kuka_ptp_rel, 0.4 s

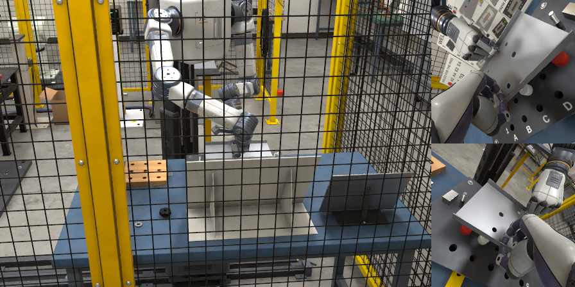R joints 59 30 -81 58 104 -89 -119, 505 -197 100, -3 -1 -100, -80 60 2, 0, tips 18 40 106, 19 52 108, 7 45 62, -10 43 56, -22 42 51. L joints 11 3 -58 102 -18 -77 17, 414 -70 103, 19 26 -95, -80 60 1, 0, tips 18 -39 106, 19 -52 108, 7 -45 63, -10 -43 56, -22 -41 51. Torso joints 879. Base. Camera 1665 -1302 910, -69 60 -42, 66 76 0

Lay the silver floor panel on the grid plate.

R: PTP_REL {A1 -0.87, A2 -1.00, A3 0.07, A4 -2.14, A5 -0.54, A6 0.50, A7 -1.44}
L: PTP_REL {A1 -0.42, A2 -0.01, A3 -0.14, A4 -1.97, A5 -0.63, A6 1.94, A7 1.02}
